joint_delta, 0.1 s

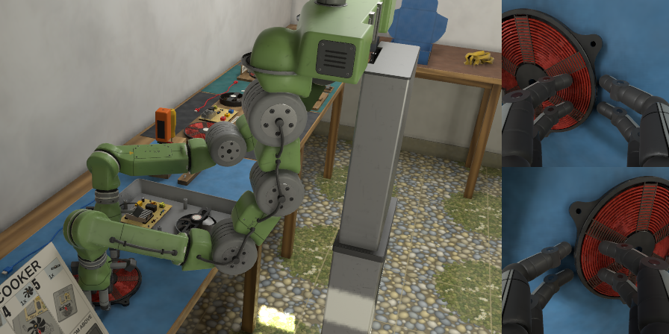R joints -33 29 21 40 162 107 63, 505 161 21, -12 26 -96, -41 87 29, 30, tips 18 -23 146, 18 23 146, -18 23 146, -18 -23 146. L joints 28 -6 24 90 145 137 41, 438 305 21, 12 -26 -96, -41 87 -29, 30, tips 18 23 146, 18 -23 146, -18 -22 146, -18 23 146. Torso joints 736. Base. Camera -193 1188 925, 27 -85 -46, -94 -33 6

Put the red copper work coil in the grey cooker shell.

R495499498502506494507499t500500500i500500500m500501500r500500500 L489501496502505493515501t500501500i500500500m500501500r500500500 B500500500
